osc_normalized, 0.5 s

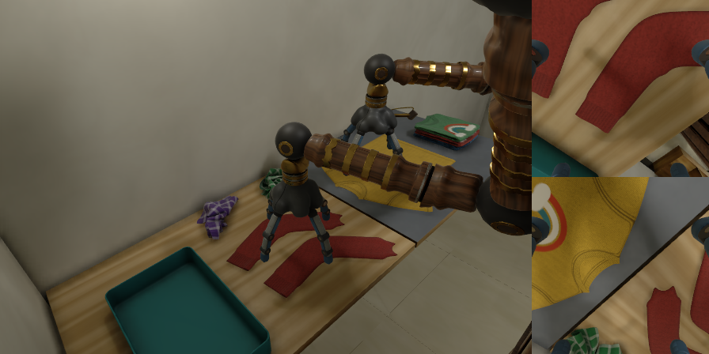R 539 -241 176, 0 0 -100, 0 100 0, 195, tips 0 -110 179, 109 0 179, 0 109 179, -109 0 179. L 480 134 126, 0 0 -100, 0 -100 0, 195, tips 0 110 179, 110 0 179, 0 -110 179, -110 0 179. Base. Camera -21 580 778, 67 -48 -57, -63 -78 -8

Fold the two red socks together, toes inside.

[-0.008, 0.009, 0.007, 0.000, 0.000, 0.000, -1.00, 0.000, 0.000, 0.000, 0.000, 0.000, 0.000, 0.000, 0.000, 0.000, 0.000, 0.000, 0.000, -0.007, 0.008, 0.003, 0.000, 0.000, 0.000, -1.00, 0.000, 0.000, 0.000, 0.000, 0.000, 0.000, 0.000, 0.000, 0.000, 0.000, 0.000, 0.000, 0.143, -0.288, 0.002]
